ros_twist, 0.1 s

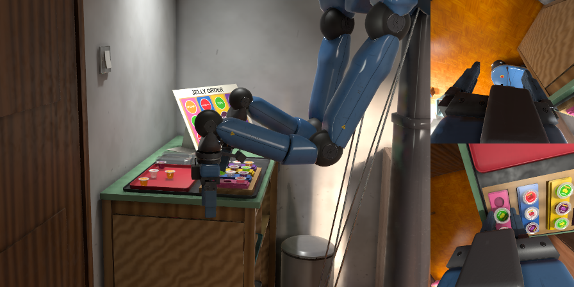R 469 -110 90, 24 -8 -97, -27 -96 1, 34. L 545 225 58, 0 0 -100, 0 -100 0, 94. Base. Camera 680 1712 524, -10 -98 -19, -99 10 1

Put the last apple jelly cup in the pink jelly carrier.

right_twist: {linear: {x: -0.048, y: 0.025, z: -0.019}, angular: {x: 0.00, y: 0.00, z: 0.00}}
right_gripper: {position: 0.000}
left_twist: {linear: {x: 0.000, y: 0.000, z: 0.000}, angular: {x: 0.00, y: 0.00, z: 0.00}}
left_gripper: {position: 0.094}
cmd_vel: {linear: {x: 0.000, y: 0.000}, angular: {z: 0.00}}
